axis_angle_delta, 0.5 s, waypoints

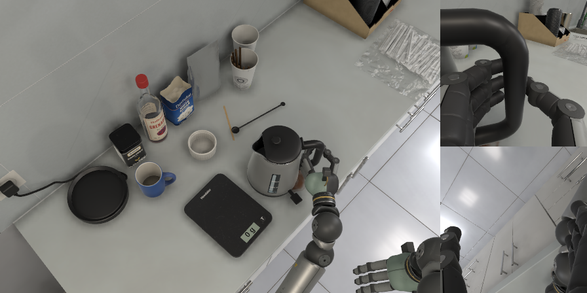R 482 -57 190, 0 0 -100, 0 100 0, 126, tips 0 -75 145, 23 74 147, 0 74 147, -23 74 147. L 860 58 115, 100 -1 -7, -1 -100 0, 14, tips 0 17 145, 23 -15 146, 0 -15 147, -23 -18 147. Camera 322 335 1160, 47 1 -89, 1 -100 0

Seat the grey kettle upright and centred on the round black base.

right position: 0.0 0.0 0.0; rotation: -0.01 1.00 0.05 0.1
left position: 2.7 0.3 0.0; rotation: 0.05 -0.23 0.97 10.9; gripper: 3.0; thumb: 0.0 0.8 0.0; index: 0.0 -0.8 0.1; middle: 0.0 -0.7 0.0; ring: 0.0 -1.1 0.0
